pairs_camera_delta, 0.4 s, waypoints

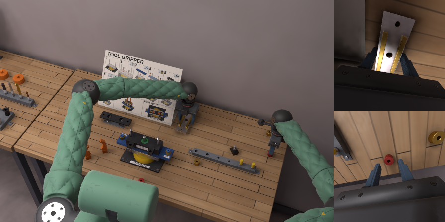R 499 176 1894, -1 68 74, 36 -68 63, 43. L 101 45 2053, -1 68 74, 93 28 -25, 58. Base. Camera 1566, 0 -68 -74

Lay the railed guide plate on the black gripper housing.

R: position x=-1 y=+0 z=-3 rotation rx=+0.1 ry=+0.0 rz=+0.0 | L: position x=-24 y=-12 z=-97 rotation rx=+0.2 ry=+11.7 rz=+12.7 grip=-10 | base forward=+0 left=+0 turn_left=+0.0
